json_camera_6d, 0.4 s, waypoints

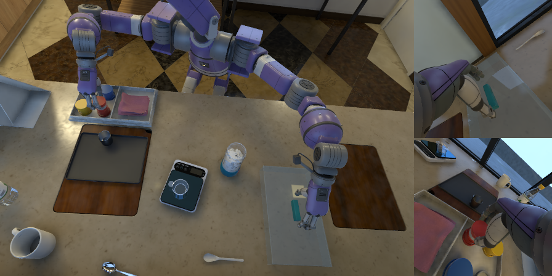R -435 -152 920, -9 50 86, -3 86 -50, 43, tips 15 18 124, 24 76 125, 6 76 125, -10 43 55. L 311 235 762, -9 50 86, 4 -86 50, 88, tips 15 5 124, 24 -98 126, 7 -98 125, -10 -40 66. Base. Camera 1697, 9 -50 -86
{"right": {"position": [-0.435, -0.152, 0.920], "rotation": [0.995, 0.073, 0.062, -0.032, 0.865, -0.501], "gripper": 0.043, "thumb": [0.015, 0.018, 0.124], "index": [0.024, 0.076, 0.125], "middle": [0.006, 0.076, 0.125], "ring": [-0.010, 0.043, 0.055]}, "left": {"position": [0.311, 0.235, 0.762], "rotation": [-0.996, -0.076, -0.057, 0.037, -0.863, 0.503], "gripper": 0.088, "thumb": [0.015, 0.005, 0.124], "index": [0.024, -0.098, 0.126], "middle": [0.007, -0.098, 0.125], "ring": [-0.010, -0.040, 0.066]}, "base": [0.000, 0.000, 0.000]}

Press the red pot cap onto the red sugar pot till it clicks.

{"right": {"position": [-0.438, -0.135, 0.949], "rotation": [0.995, 0.073, 0.061, -0.032, 0.865, -0.501], "gripper": 0.028, "thumb": [0.019, 0.059, 0.109], "index": [0.021, 0.054, 0.120], "middle": [0.005, 0.056, 0.119], "ring": [-0.010, 0.042, 0.056]}, "left": {"position": [0.311, 0.235, 0.762], "rotation": [-0.996, -0.076, -0.056, 0.037, -0.863, 0.503], "gripper": 0.088, "thumb": [0.015, 0.005, 0.124], "index": [0.023, -0.098, 0.125], "middle": [0.006, -0.098, 0.125], "ring": [-0.010, -0.040, 0.066]}, "base": [0.000, 0.000, 0.000]}
